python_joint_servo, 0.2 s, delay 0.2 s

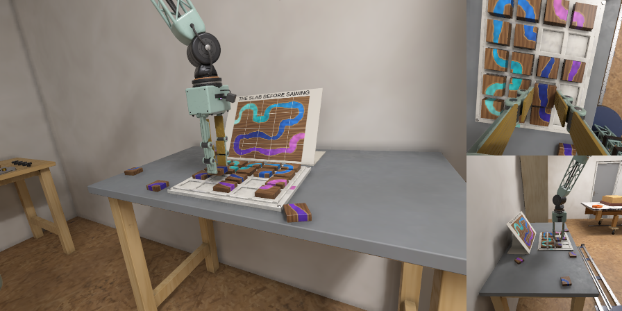R joints 39 44 107 0 29 51, 618 -469 890, 0 0 -100, -100 -1 0, 50. Torso joints 155. Base. Camera 20 -909 1102, 82 51 -25, 50 -86 -11
arm.servo_j([0.674, 0.772, 1.861, 0.000, 0.513, 0.885])
arm.gripper.move(0.050)
torso.move(0.155)
base.move(0.000, 0.000, 0.000)

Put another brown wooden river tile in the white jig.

arm.servo_j([0.673, 0.773, 1.868, -0.004, 0.499, 0.898])
arm.gripper.move(0.041)
